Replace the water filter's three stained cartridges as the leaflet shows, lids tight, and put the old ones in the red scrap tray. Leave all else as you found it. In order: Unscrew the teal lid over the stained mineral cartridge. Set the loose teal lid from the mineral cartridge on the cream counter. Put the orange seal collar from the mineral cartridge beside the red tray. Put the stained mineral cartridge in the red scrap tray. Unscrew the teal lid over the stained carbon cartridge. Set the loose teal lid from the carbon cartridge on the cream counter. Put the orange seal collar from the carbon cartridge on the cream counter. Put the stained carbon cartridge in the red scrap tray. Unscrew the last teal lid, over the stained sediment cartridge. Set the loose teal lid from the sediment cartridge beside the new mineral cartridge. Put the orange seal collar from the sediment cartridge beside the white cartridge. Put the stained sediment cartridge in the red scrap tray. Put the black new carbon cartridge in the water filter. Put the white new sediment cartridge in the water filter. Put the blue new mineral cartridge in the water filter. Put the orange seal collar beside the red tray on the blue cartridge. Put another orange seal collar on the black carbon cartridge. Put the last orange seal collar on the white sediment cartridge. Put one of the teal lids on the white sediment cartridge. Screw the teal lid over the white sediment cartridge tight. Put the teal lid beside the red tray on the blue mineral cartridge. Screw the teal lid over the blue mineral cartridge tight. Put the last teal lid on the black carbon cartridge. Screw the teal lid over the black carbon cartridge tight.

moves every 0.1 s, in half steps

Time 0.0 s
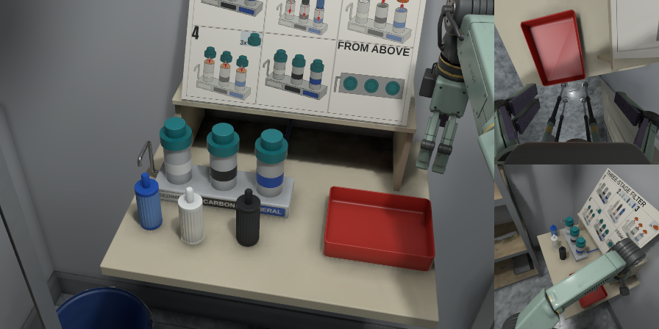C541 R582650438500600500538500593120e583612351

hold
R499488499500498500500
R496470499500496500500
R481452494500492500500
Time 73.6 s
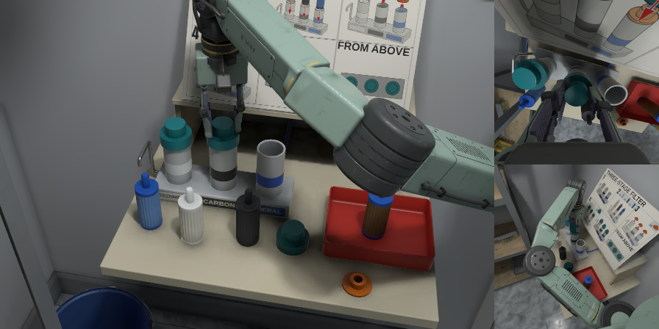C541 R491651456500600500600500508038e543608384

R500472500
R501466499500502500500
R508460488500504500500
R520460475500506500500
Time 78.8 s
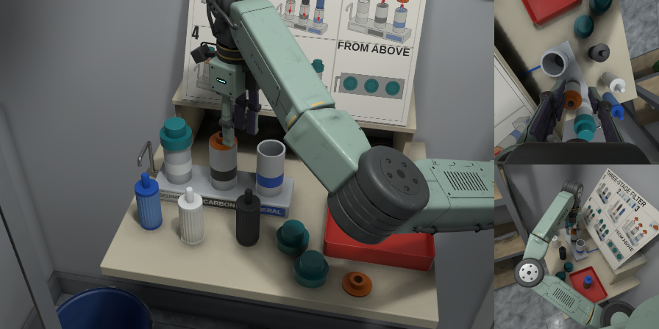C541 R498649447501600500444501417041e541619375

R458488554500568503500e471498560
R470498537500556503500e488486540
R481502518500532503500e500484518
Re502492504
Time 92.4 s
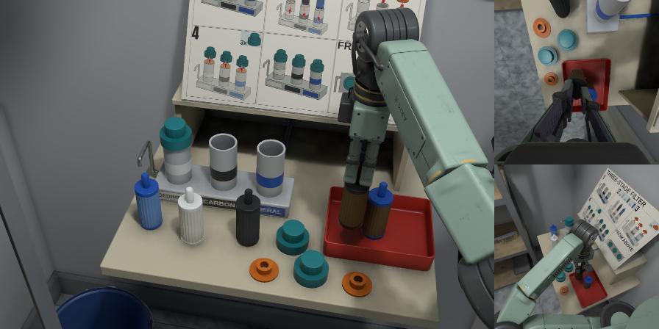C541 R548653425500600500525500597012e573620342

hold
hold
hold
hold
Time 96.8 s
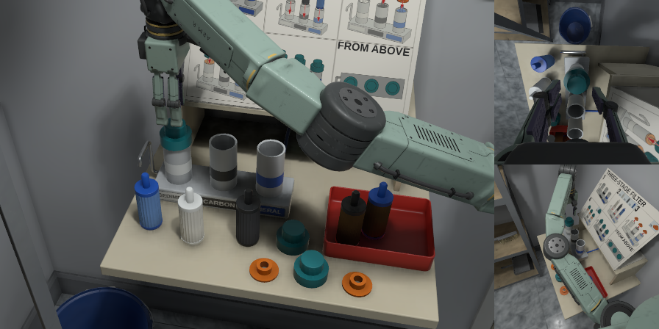C541 R469646459501600500516500599054e533615404

hold
hold
R499512501
R499522501
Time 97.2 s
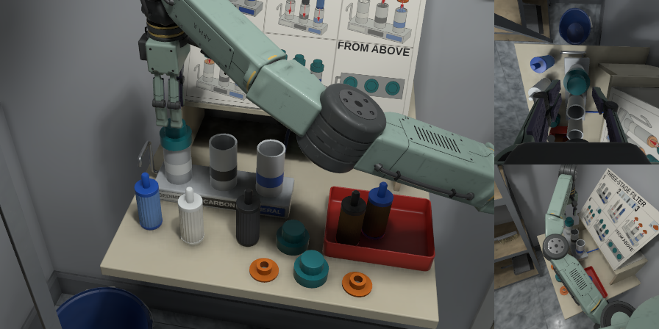C541 R469647459500600500516500599054e533616404

R497530500
R500530500
R500526500
R500522500
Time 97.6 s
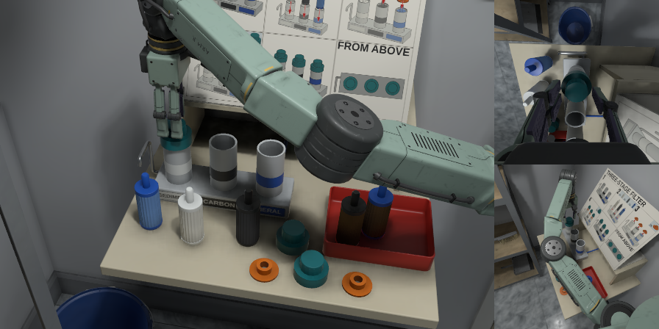C541 R469653460500600500516500599054e532618401

R499518499
R500510500
R500504500
hold
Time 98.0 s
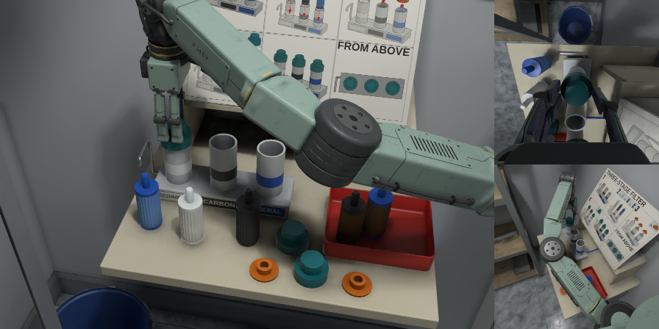C541 R469655459500600500516500599054e532619400

R500500500500500500460
R500500500500500500460
R500500500500500500460
R500500500500500500460
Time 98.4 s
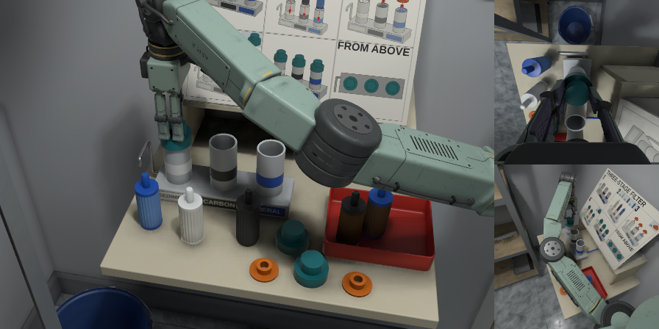C541 R469655460500600500516500599038e532619400

R500500500500500500460
hold
hold
hold
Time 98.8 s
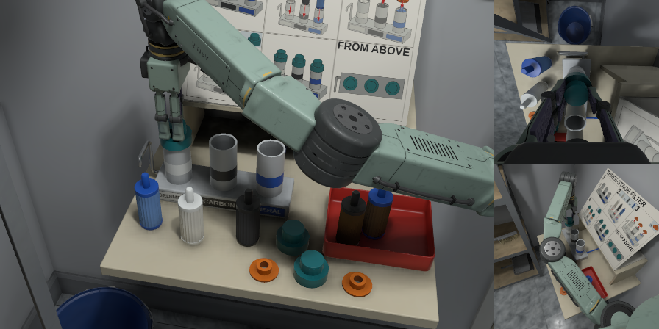C541 R469655460500600500516500599038e532619400

R501500499499460501500
R501500499499418501500
R501500499500396500500
R501500499500388500500
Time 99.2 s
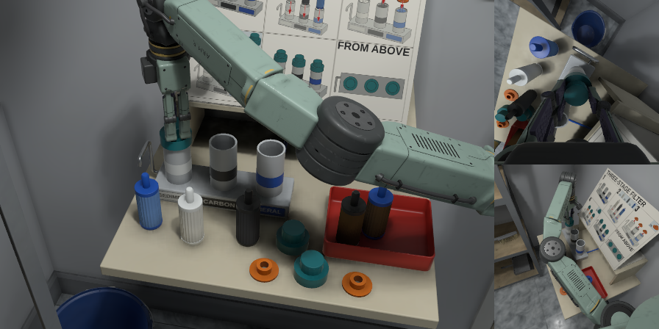C541 R469655460500600500460500592038e533618400

R501500499500384500500
R501500499500382500500
R501500499500386500500
R501500499500384500500e509478505
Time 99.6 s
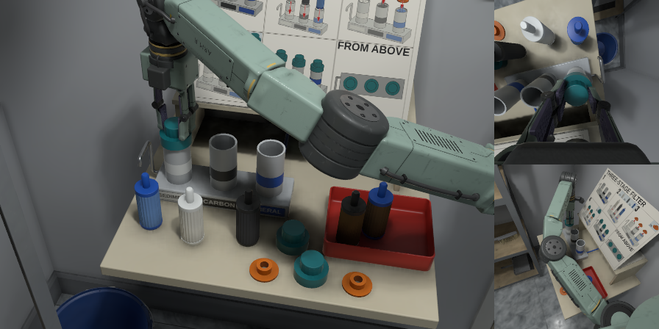C541 R469655460500600500409500541038e534616400

R501500499500384500500
R500500500500384500500
R500500500500382500500
R500500500500384500500e500498500
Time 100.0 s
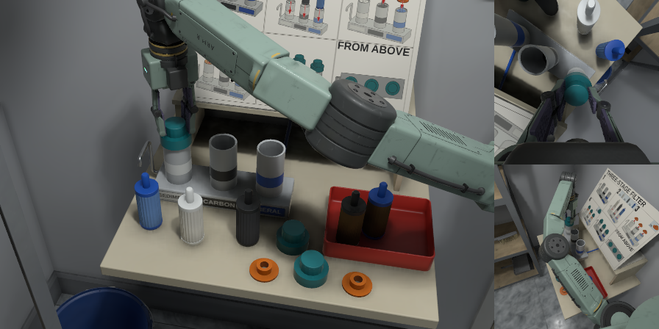C541 R469655459500600500414500449038e536612401

R500500500500384500500
R500500500500386500500
R500500500500386500500e499506499
R500500500500384500500
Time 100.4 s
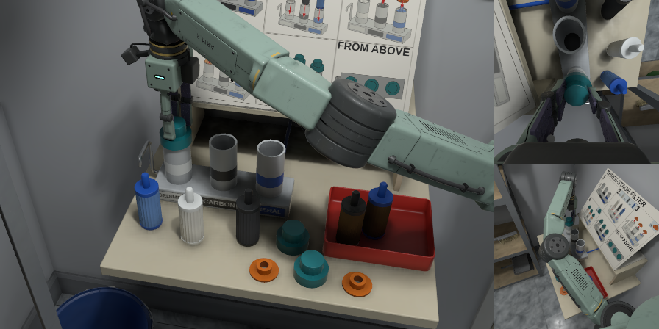C541 R469655459500600500470500405038e535612401

R500500500500386500500
R500500500500384500500e500502500
R500500500500384500500
R500500500500386500500
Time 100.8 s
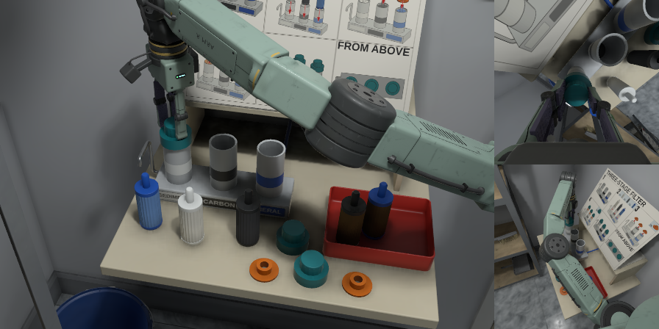C541 R469655459500600500551500414038e536612401

R500500500500386500500e499504499
R499500499500386500500
R499500499500392500500
R499500499500402500510
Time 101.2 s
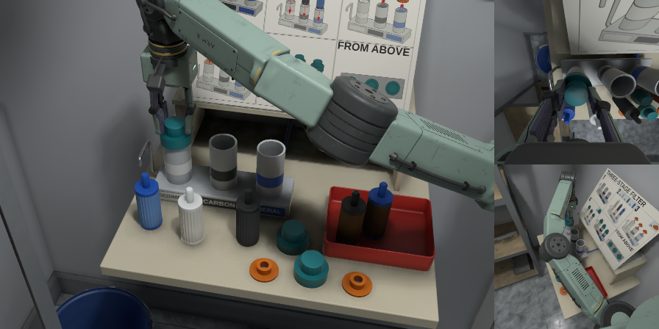C541 R469655460500600500599500487038e536611402

R499500499499442501509
R500498500499478501500
R501496501500502500500
R500496500500518500500
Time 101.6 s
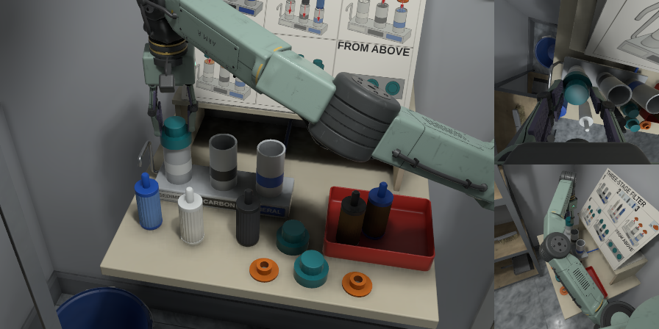C541 R469654459500600500600500502047e537609402

R500498500500550500500
R500498500500582500500
R500500500500602500500
R500500500500610500500
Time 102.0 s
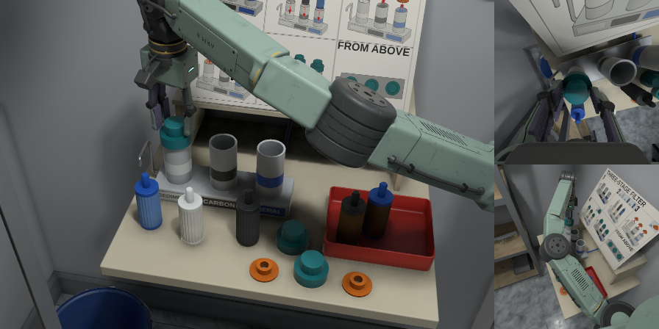C541 R469654459500600500588500453047e536611401

R500500500500612500500
R500500500500612500500
R500502500500612500500
R500500500500612500500
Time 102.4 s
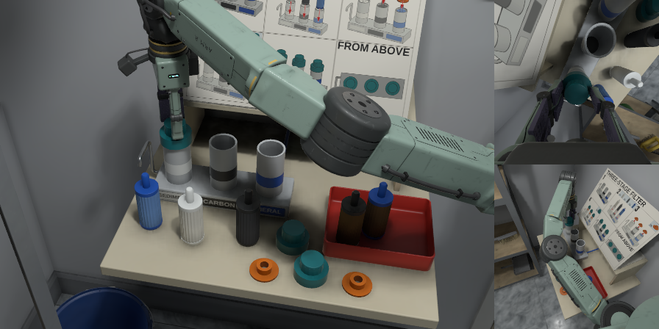C541 R469654459500600500516500401047e534615401

R500500500500612500500
R500500500500614500500
R500500500500612500500
R500500500500614500500
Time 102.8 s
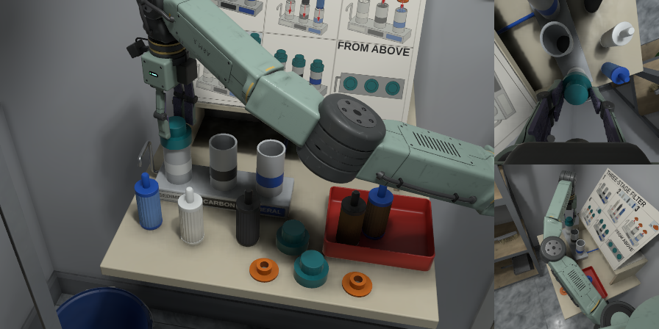C541 R469654459500600500447500415047e533617400

R500500500500614500500
R500500500500614500500
R499500501500614500500
R500502500500614500500
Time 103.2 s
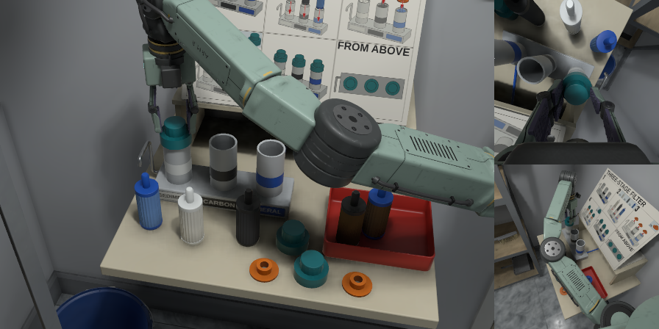C541 R469654459500600500400500492047e532620401

R501500501500614500500
R500500500500616500500
R500500500500612500500
R500502500500614500500
